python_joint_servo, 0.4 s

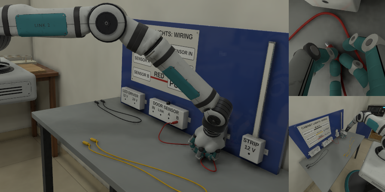R joints 41 76 55 -138 -54 -113, 673 -347 816, 38 39 -84, -59 -60 -55, 7, tips 0 -11 145, 27 -9 146, 9 6 145, -9 8 144, -27 -9 147. Torso joints 752. Base. Camera -113 -912 1301, 62 73 -29, 77 -64 5
arm.servo_j([0.711, 1.327, 0.967, -2.406, -0.951, -1.978])
arm.gripper.move(0.007)
arm.move_thumb(0.000, -0.011, 0.145)
arm.move_index(0.027, -0.009, 0.146)
arm.move_middle(0.009, 0.006, 0.145)
arm.move_ring(-0.009, 0.008, 0.144)
arm.move_little(-0.027, -0.009, 0.147)
torso.move(0.752)
base.move(0.000, 0.000, 0.000)

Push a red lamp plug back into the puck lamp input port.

arm.servo_j([0.710, 1.315, 0.979, -2.409, -0.951, -1.976])
arm.gripper.move(0.000)
arm.move_thumb(0.000, -0.009, 0.144)
arm.move_index(0.027, -0.008, 0.146)
arm.move_middle(0.004, 0.007, 0.143)
arm.move_ring(-0.005, 0.007, 0.143)
arm.move_little(-0.028, -0.009, 0.147)
